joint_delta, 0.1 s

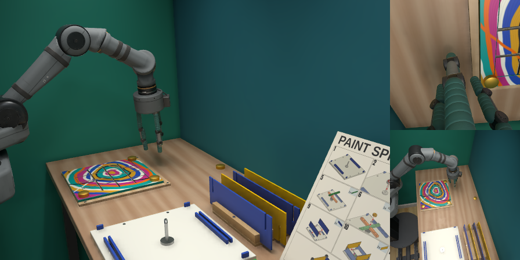R joints -44 43 40 81 -9 62 36, 633 149 73, 10 10 -99, -81 -56 -14, 52. Torso joints 682. Base. Camera 138 -1195 522, 42 87 -27, 89 -45 -5

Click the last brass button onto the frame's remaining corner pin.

R571481531446555500394500 B500500500
